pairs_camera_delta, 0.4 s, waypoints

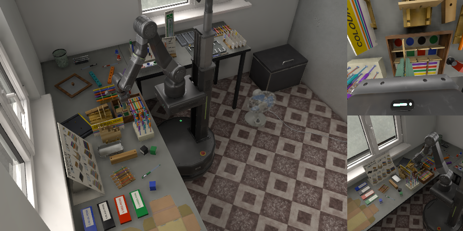R -321 -58 2018, 2 69 72, -37 -67 65, 3. Base. Camera 1514, -2 -69 -72

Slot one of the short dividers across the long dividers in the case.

position x=+0 y=+13 z=+13 grip=-3 | base forward=+0 left=+0 turn_left=+0.0
